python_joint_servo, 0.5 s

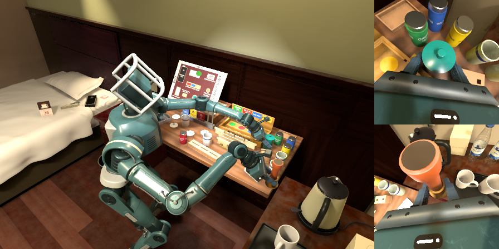R joints 77 31 -48 83 -140 82 35, 682 -216 501, 77 0 -64, 0 -100 0, 38. L joints 83 28 -85 55 -121 49 37, 755 240 335, 71 1 -71, 0 -100 0, 67. Torso joints 323. Base. Camera 430 -932 1239, -12 81 -57, 99 14 0
right.servo_j([1.336, 0.536, -0.840, 1.446, -2.445, 1.434, 0.613])
right.gripper.move(0.038)
left.servo_j([1.447, 0.487, -1.490, 0.958, -2.118, 0.853, 0.649])
left.gripper.move(0.067)
torso.move(0.323)
base.move(0.000, 0.000, 0.000)

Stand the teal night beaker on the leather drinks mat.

right.servo_j([1.337, 0.536, -0.839, 1.449, -2.446, 1.436, 0.615])
right.gripper.move(0.001)
left.servo_j([1.447, 0.485, -1.490, 0.954, -2.117, 0.852, 0.647])
left.gripper.move(0.051)
